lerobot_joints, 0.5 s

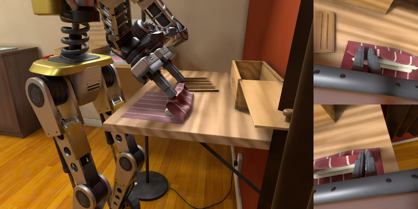R joints 89 10 -135 125 -164 77 -53, 365 -21 76, 67 20 -72, 29 -96 0, 4. L joints 31 36 -87 135 -11 -109 98, 317 136 77, 66 20 -72, 29 -96 0, 10. Torso joints 443. Base. Camera 645 -569 271, -48 80 -35, 86 51 -1
{"right_j1.pos": 88.9, "right_j2.pos": 10.3, "right_j3.pos": -134.8, "right_j4.pos": 125.1, "right_j5.pos": -163.6, "right_j6.pos": 77.0, "right_j7.pos": -53.4, "right_grip.pos": 4, "left_j1.pos": 30.8, "left_j2.pos": 36.4, "left_j3.pos": -86.7, "left_j4.pos": 135.0, "left_j5.pos": -10.9, "left_j6.pos": -109.2, "left_j7.pos": 98.0, "left_grip.pos": 9, "t1.pos": 443.5, "forward.pos": 0.0, "left.pos": 0.0, "turn_left.pos": 0.0}

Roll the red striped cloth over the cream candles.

{"right_j1.pos": 92.6, "right_j2.pos": 11.1, "right_j3.pos": -135.8, "right_j4.pos": 129.4, "right_j5.pos": -162.5, "right_j6.pos": 77.7, "right_j7.pos": -51.7, "right_grip.pos": 27, "left_j1.pos": 30.5, "left_j2.pos": 37.2, "left_j3.pos": -86.5, "left_j4.pos": 139.2, "left_j5.pos": -11.2, "left_j6.pos": -112.6, "left_j7.pos": 97.2, "left_grip.pos": 28, "t1.pos": 446.5, "forward.pos": -0.1, "left.pos": 0.0, "turn_left.pos": 0.0}
